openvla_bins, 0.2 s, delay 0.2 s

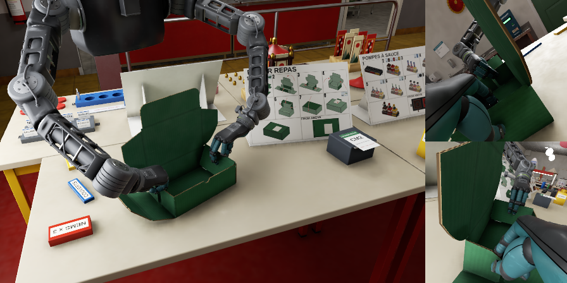R -177 140 978, -8 57 82, 80 -46 40, 0, tips 11 45 123, 19 57 127, 5 56 126, -9 31 75. L 23 60 1096, -23 93 30, 73 -3 68, 15, tips 15 -35 123, 23 -65 126, 6 -65 125, -10 -42 60. Base. Camera 1474, -3 -86 -51

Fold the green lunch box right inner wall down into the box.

128 128 128 128 128 128 0 128 128 128 128 128 128 128 128 128 128 128 128 127 130 129 134 132 121 0 128 128 128 128 128 128 128 129 128 128 128 127 128 128 128
